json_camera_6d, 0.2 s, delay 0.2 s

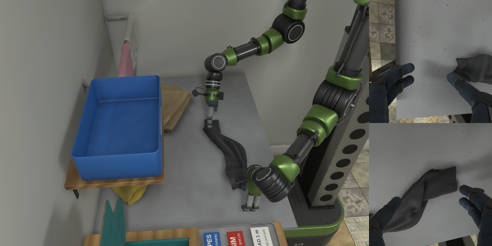R 117 -28 1354, 3 73 68, 20 -67 71, 97, tips 0 -58 145, 12 56 147, -12 56 147. L 208 250 1063, -12 63 77, -4 -78 63, 54, tips 0 36 146, 12 -35 147, -12 -35 146. Base. Camera 1001, -3 -73 -68
{"right": {"position": [0.117, -0.028, 1.354], "rotation": [-0.979, -0.113, 0.170, 0.201, -0.671, 0.714], "gripper": 0.097, "thumb": [0.000, -0.058, 0.145], "index": [0.012, 0.056, 0.147], "middle": [-0.012, 0.056, 0.147]}, "left": {"position": [0.208, 0.250, 1.063], "rotation": [-0.992, -0.040, -0.119, -0.044, -0.779, 0.625], "gripper": 0.054, "thumb": [0.000, 0.036, 0.146], "index": [0.012, -0.035, 0.147], "middle": [-0.012, -0.035, 0.146]}, "base": [0.000, 0.000, 0.000]}

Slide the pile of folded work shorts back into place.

{"right": {"position": [0.087, -0.089, 1.415], "rotation": [-0.960, -0.169, 0.225, 0.279, -0.668, 0.689], "gripper": 0.110, "thumb": [0.000, -0.065, 0.145], "index": [0.012, 0.063, 0.147], "middle": [-0.012, 0.063, 0.147]}, "left": {"position": [0.208, 0.250, 1.063], "rotation": [-0.992, -0.040, -0.119, -0.044, -0.779, 0.626], "gripper": 0.055, "thumb": [0.000, 0.036, 0.146], "index": [0.012, -0.035, 0.147], "middle": [-0.012, -0.036, 0.146]}, "base": [0.000, 0.000, 0.000]}
